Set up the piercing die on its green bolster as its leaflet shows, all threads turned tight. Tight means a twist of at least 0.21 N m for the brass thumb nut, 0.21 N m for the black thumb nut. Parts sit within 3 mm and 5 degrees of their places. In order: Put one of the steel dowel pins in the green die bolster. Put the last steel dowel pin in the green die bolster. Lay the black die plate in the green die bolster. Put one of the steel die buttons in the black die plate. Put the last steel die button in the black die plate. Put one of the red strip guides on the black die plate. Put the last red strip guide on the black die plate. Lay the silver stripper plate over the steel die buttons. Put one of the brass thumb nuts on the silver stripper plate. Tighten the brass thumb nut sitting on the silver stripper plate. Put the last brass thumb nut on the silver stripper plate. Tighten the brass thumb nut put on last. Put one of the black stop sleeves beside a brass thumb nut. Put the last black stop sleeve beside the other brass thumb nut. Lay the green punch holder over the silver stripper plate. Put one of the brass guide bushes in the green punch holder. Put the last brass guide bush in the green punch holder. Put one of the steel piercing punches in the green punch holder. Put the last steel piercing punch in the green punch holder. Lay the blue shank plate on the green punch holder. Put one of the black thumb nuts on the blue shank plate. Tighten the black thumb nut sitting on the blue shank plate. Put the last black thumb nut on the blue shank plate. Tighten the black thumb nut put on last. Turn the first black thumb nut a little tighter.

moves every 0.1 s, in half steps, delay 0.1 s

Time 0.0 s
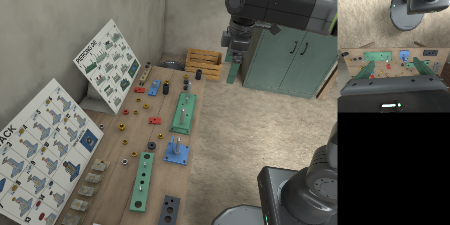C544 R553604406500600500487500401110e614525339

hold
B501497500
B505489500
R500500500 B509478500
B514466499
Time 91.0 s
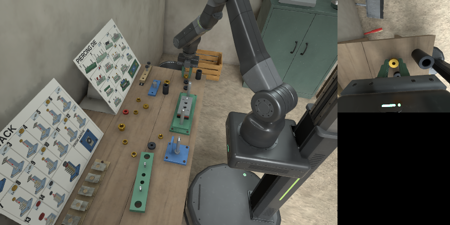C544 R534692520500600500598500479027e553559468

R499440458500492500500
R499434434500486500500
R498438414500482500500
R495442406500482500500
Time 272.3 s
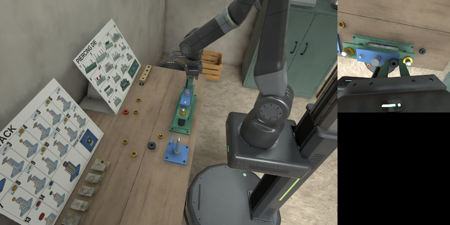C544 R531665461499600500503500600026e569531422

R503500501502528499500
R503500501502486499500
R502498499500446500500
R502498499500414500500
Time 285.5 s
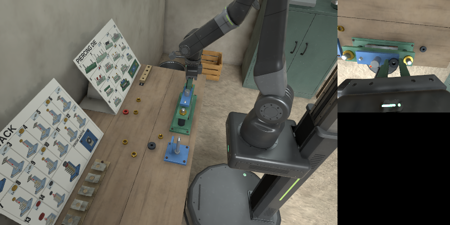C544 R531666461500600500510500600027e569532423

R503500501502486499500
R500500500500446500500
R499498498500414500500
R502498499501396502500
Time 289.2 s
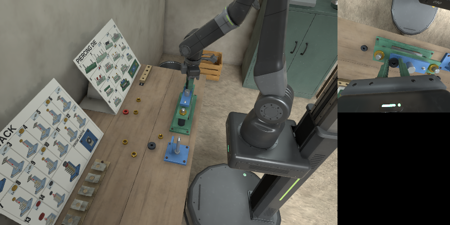C544 R531666461500600500513500401026e569532423

R500500500500604500500
R500500500500604500500
R500500500500604500500
R500500500500602500500
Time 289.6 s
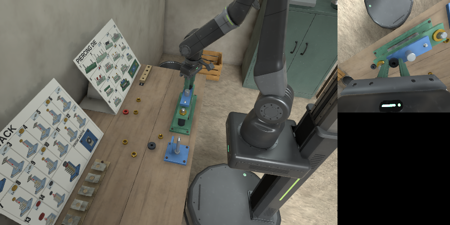C544 R531666461500600500433500426026e569532423

R500500500500588500500
R500500500500572500500
R500500500500550500500
R500500500500530500500
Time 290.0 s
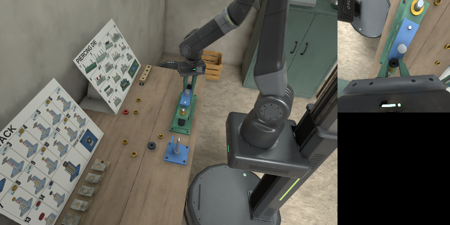C544 R531666461500600500402499478026e569532423

hold
hold
R501500502502500499500
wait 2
R500500500500500500510
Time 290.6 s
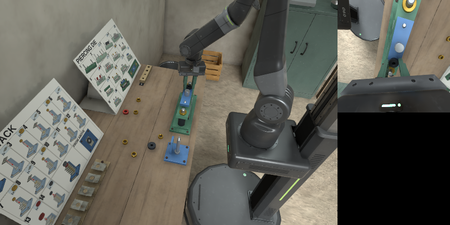C544 R531666461500600500401500487026e569532423

R500500500500498500509
hold
hold
R502500499
hold
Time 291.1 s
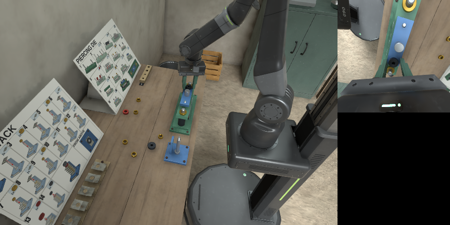C544 R531666461500600500401500487035e569532423

R502496499
R502482499
R501466502
R503452519500494500500
R504450544500486500503
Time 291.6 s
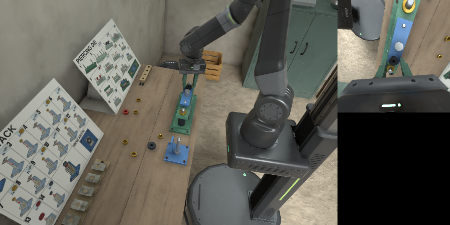C544 R531662461500600500401500486035e572530421

R506480565500478500500
R504518578500472500500
R503548583502472499500
R506562584502472499500
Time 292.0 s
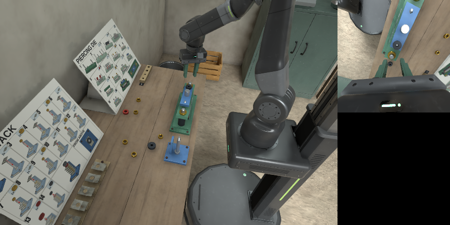C544 R532658474499600499404499472038e572531426

R506568577502474499500
R505570568502476499500
R503576546500484500500
R501580521501492502500
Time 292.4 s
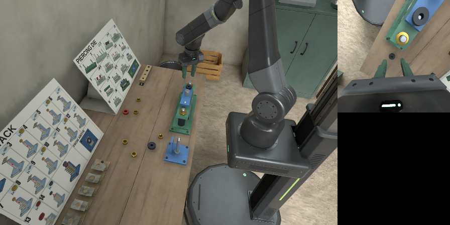C544 R533673491500600500411500453038e561540443

R502566506
R503544501
R502522499
hold
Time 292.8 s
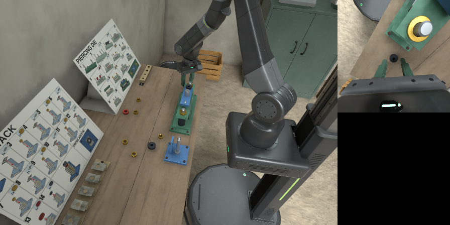C544 R533686494500600500413500450038e553548452

hold
hold
hold
R501504497
R501510497
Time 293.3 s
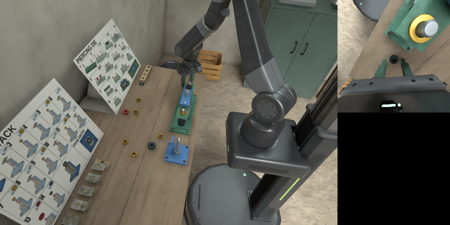C544 R533688494500600500413500450038e553549453

R501516497
R502520499500498500500
R502518499
R502512499500500500479
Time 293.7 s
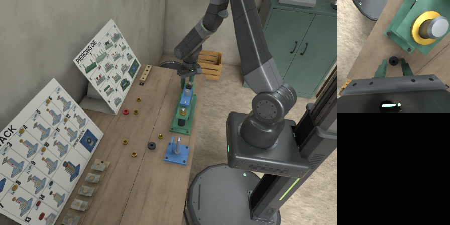C544 R533691494500600500413500450038e551551454

R501506497
hold
hold
hold
